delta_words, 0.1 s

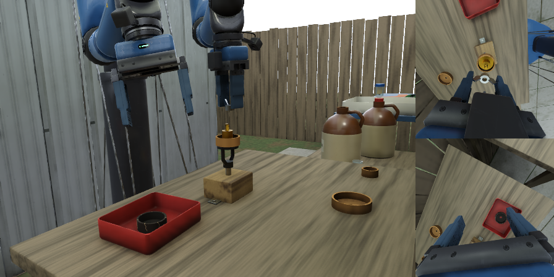R -85 69 555, 16 94 -29, -99 14 -7, 94. L 49 78 783, 1 100 0, -44 1 90, 51. Base. Camera 303, -1 20 98, 100 4 0

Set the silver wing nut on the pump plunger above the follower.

R right 1 up 1 away 2 tipaway 0 L left 7 down 1 near 1 tipleft 1 close 10 B500500500
